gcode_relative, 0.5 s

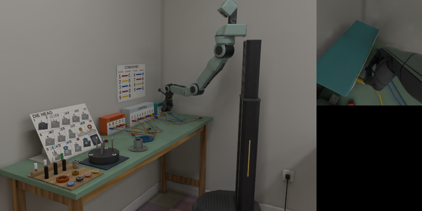R 599 -471 41, 39 21 -90, -31 -89 -34, 0, tips 24 42 128, 25 67 131, 8 54 77, -14 52 68. Base. Camera 202 2208 586, 16 -97 -18, -99 -16 0

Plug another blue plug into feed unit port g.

G91 G1 X11.1 Y-2.1 Z1.3
